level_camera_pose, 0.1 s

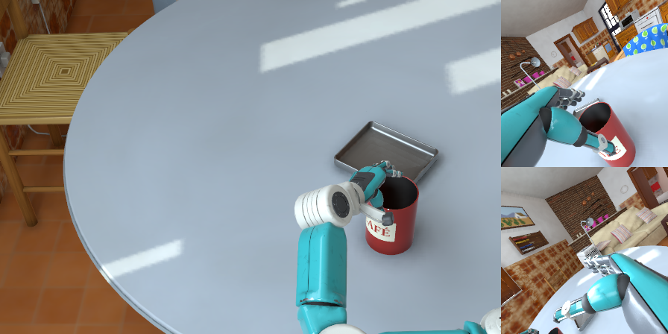R 492 708 806, -98 -6 18, 19 -11 98, 63, tips 10 -8 81, 14 69 82, 3 70 83, -8 70 80, -19 69 68. L 153 864 795, 52 83 21, -32 42 -85, 63, tips 10 8 81, 14 -69 82, 3 -70 83, -8 -70 80, -19 -69 68. Camera 1019, -5 70 71, 100 7 0
R623677451402494518519489598063t500500500i500500500m500500500r500500500l500500500 L538716449552583521468542415063t500500500i500500500m500500500r500500500l500500500

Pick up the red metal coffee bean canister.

R623677452402494518519488598063 L539717449t500494501i500506501m500506500r500506500l500505502
